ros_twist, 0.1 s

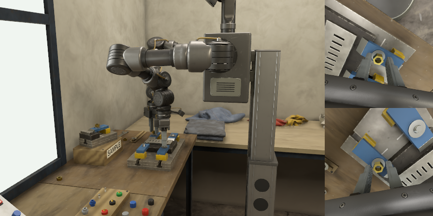R 417 -99 104, 0 0 -100, -84 54 0, 30. L 318 81 103, 0 0 -100, -30 96 0, 30. Base. Camera -6 1362 542, 24 -95 -21, -97 -25 -1

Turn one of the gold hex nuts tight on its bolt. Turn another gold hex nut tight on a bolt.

right_twist: {linear: {x: 0.001, y: 0.004, z: -0.005}, angular: {x: 0.01, y: 0.02, z: 2.17}}
right_gripper: {position: 0.030}
left_twist: {linear: {x: -0.007, y: -0.007, z: 0.001}, angular: {x: 0.00, y: 0.00, z: 2.24}}
left_gripper: {position: 0.030}
cmd_vel: {linear: {x: 0.000, y: 0.000}, angular: {z: 0.00}}
